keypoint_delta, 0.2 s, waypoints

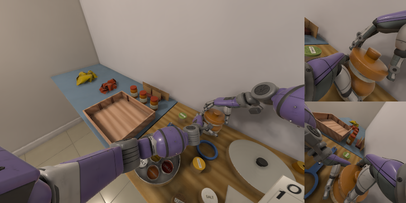R 339 411 370, 0 100 0, -67 0 75, 96, tips 14 -11 123, 21 104 125, 4 103 126, -13 100 123. L 340 491 373, 87 49 9, 10 0 -99, 96, tips 15 26 115, 21 -119 116, 4 -120 117, -13 -120 113. Base. Head 20 40. Camera 1329, 0 64 77, 100 0 0

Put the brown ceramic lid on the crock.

R500505500493500508507500492t499550501i499480504m501478499r502492501 Lt500500500i500500500m500500499r500500500 B500500500
